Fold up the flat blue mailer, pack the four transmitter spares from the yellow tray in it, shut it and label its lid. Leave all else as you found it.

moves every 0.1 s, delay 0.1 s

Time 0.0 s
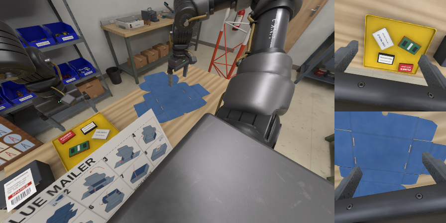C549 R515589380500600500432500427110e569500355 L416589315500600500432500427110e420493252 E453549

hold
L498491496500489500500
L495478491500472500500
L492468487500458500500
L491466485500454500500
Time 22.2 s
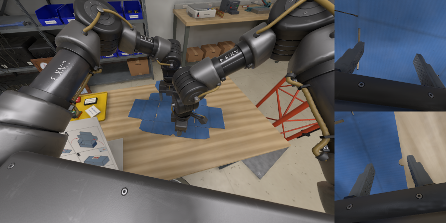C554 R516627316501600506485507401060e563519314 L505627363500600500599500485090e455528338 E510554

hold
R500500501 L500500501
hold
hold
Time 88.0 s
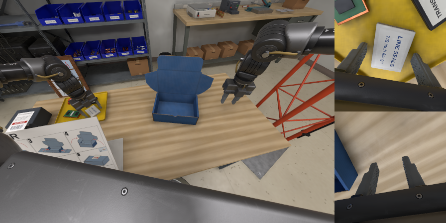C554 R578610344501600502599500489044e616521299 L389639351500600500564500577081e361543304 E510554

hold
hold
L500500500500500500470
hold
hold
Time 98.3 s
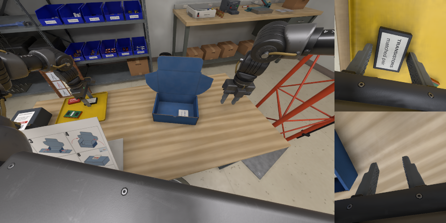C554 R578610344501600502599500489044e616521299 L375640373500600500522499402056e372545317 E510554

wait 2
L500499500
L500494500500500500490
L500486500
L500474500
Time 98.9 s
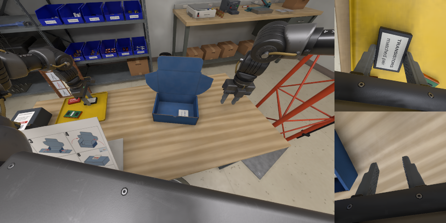C554 R578610344501600502599500489044e616521299 L375638372500600499522499402049e372545316 E510554

L501467500
L501475500
L500488500
hold
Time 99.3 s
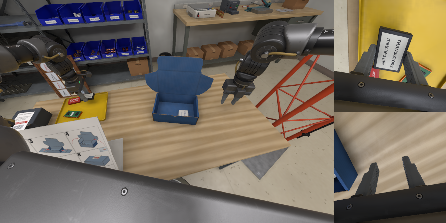C554 R578610344501600502599500489044e616521299 L375629373500600500522500402049e371540315 E510554

L500500500
hold
hold
L520484491500487500500
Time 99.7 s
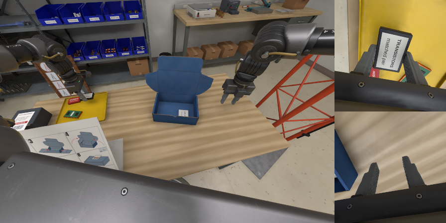C554 R578610344501600502599500489044e616521299 L375629372500600499522499402049e371540315 E510554

L539469482500474500500
L554460476500466500500e494476488
L558463475500465500500e501473494
L562473475499466500500e508475501
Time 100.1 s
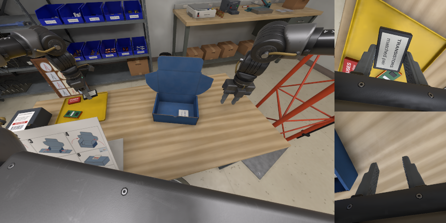C554 R578610344501600502599499489044e616521299 L389618366500600500552500415049e369535311 E510554

L565483477499467500500e514480508
L568492477499466500500e520483514
L569496477499467500500e524485518
L570499477499468499500e531489523
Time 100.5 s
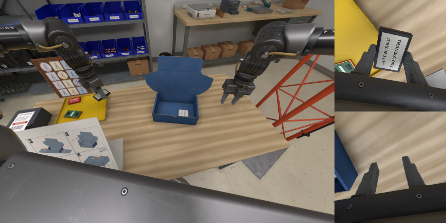C554 R578610344501600502599500489044e616521299 L414612357500600500584500445049e373527313 E510554

L571499479499470499500
L571499481500474499500
R500500500 L572499483500478500500
L573500487500486500500
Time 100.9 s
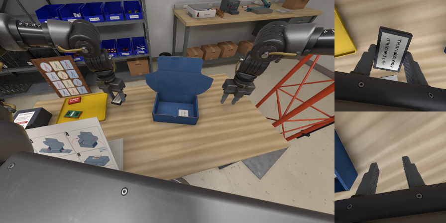C554 R578610344501600502599500489044e616521299 L440611350500600500598500480049e386523323 E510554

L574499490499493499500e561493527
L573499493e563492522
L572498495500499499500
L571499497
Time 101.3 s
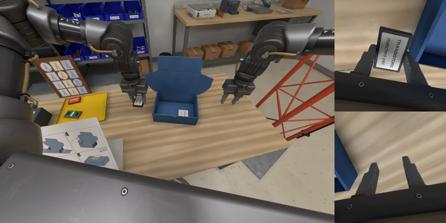C554 R578610344501600502599500489044e616521299 L468611346500600499599500489049e409521333 E510554

L571502498
L565516499500500500500
L555532499
L535552499
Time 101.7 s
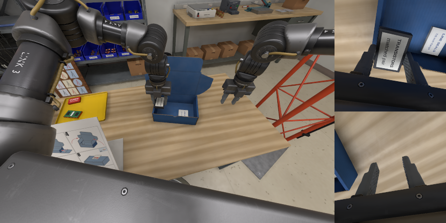C554 R578610344501600502599500489044e616521299 L494614345500600499599500490049e434522338 E510554

L515561500e523541508
L502554500
L498537500
L499521500
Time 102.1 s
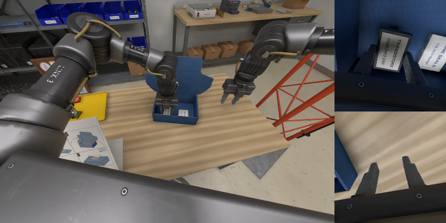C554 R578610344501600502599500489044e616521299 L501634345500600499599500490049e446536341 E510554

L499513500500500500515
L500507500
L499503500
hold
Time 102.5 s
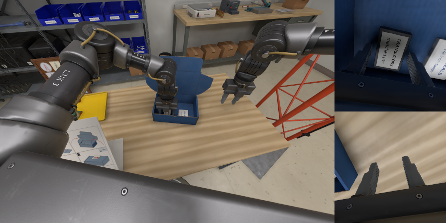C554 R578610344501600502599500489044e616521299 L500639345500600499599500490064e446541342 E510554

hold
hold
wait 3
L500499499
L500499498
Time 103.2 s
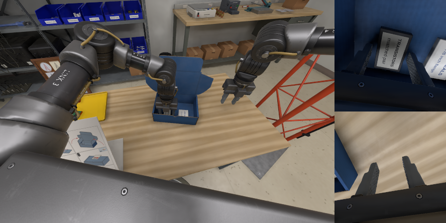C554 R578610344501600502599500489044e616521299 L500639345500600499599500489064e446541342 E510554

hold
hold
hold
L499473500
L497446500
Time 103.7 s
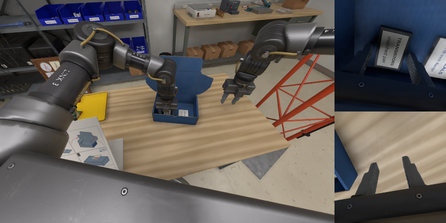C554 R578610344501600502599500489044e616521299 L500639345500600499599500489064e446541342 E510554

L488430499
L474436497
L455454497e451465490
L439473499500500500509e440477489
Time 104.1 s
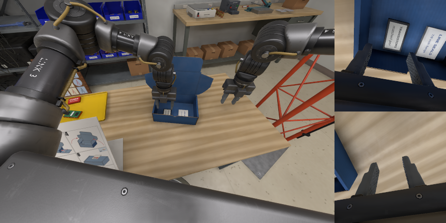C554 R578610344501600502599500489044e616521299 L496617344500600500599500489064e439526340 E510554

L428489502e432488487
L426497505500500500514
L427501507
L427502507
